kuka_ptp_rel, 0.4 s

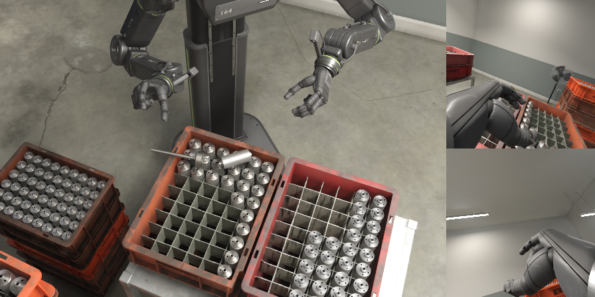R joints -23 22 8 142 -76 -47 125, 411 -365 372, 98 -21 1, -14 -63 76, 32, tips 12 9 105, 12 70 105, 5 37 62, -8 34 56, -18 33 50. L joints 36 35 -45 125 43 -46 78, 465 -32 302, -5 -87 -49, -99 12 -12, 46, tips 13 -10 105, 20 -69 105, 5 -69 105, -8 -34 55, -18 -33 51. Torso joints 801. Camera 1101 -490 1192, -53 23 -82, 39 92 0

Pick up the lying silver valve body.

R: PTP_REL {A1 -3.66, A2 6.66, A3 -1.44, A4 -0.18, A5 -0.20, A6 6.78, A7 -4.18}
R: GRIP(32.0)
L: PTP_REL {A1 1.90, A2 -8.59, A3 -6.43, A4 -3.13, A5 -9.98, A6 -12.03, A7 3.05}
L: GRIP(46.1)
